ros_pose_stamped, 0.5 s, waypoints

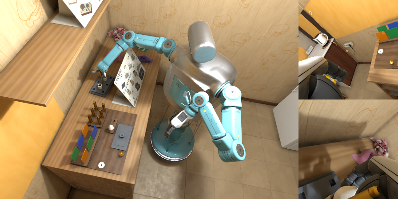R 359 -625 90, 1 0 -100, -51 -86 0, 27, tips 15 26 125, 24 67 125, 7 68 125. L 376 171 387, 0 0 -100, -100 0 0, 96, tips 15 12 123, 21 -106 124, 4 -106 125. Base. Camera 807 391 1271, -41 -41 -82, -77 63 7
right_pose: {position: {x: 0.3589, y: -0.6252, z: 0.0899}, orientation: {x: -0.964, y: 0.267, z: -0.004, w: 0.001}}
right_gripper: {position: 0.0266}
right_thumb: {thumb_x: 0.0150, thumb_y: 0.0255, thumb_z: 0.1245}
right_index: {index_x: 0.0240, index_y: 0.0667, index_z: 0.1251}
right_middle: {middle_x: 0.0065, middle_y: 0.0675, middle_z: 0.1252}
left_pose: {position: {x: 0.3761, y: 0.1712, z: 0.3874}, orientation: {x: 0.707, y: -0.707, z: 0.000, w: 0.000}}
left_gripper: {position: 0.0960}
left_thumb: {thumb_x: 0.0152, thumb_y: 0.0120, thumb_z: 0.1231}
left_index: {index_x: 0.0212, index_y: -0.1057, index_z: 0.1242}
left_middle: {middle_x: 0.0041, middle_y: -0.1062, middle_z: 0.1253}
base: {forward: 0.0000, left: 0.0000, turn_left: 0.000}

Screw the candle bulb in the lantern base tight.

right_pose: {position: {x: 0.3585, y: -0.6256, z: 0.0898}, orientation: {x: -0.991, y: 0.135, z: 0.000, w: 0.002}}
right_gripper: {position: 0.0323}
right_thumb: {thumb_x: 0.0153, thumb_y: 0.0231, thumb_z: 0.1245}
right_index: {index_x: 0.0240, index_y: 0.0692, index_z: 0.1251}
right_middle: {middle_x: 0.0066, middle_y: 0.0699, middle_z: 0.1253}
left_pose: {position: {x: 0.3759, y: 0.1713, z: 0.3876}, orientation: {x: 0.707, y: -0.707, z: 0.000, w: 0.000}}
base: {forward: -0.0001, left: -0.0001, turn_left: 0.000}
